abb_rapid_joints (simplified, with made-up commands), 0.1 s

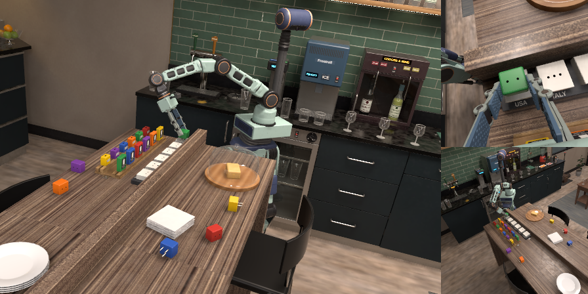R joints 95 55 1 53 21 98 -142, 93 -544 91, 39 40 -83, 73 -69 1, 47. Torso joints 451. Base. Camera 1878 -1364 842, -79 47 -39, 46 88 12
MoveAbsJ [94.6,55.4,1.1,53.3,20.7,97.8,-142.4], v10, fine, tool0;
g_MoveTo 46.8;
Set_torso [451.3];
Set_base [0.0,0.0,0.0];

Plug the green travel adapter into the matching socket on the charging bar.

MoveAbsJ [94.5,55.7,1.1,53.4,20.6,97.5,-142.5], v20, fine, tool0;
g_MoveTo 37.6;
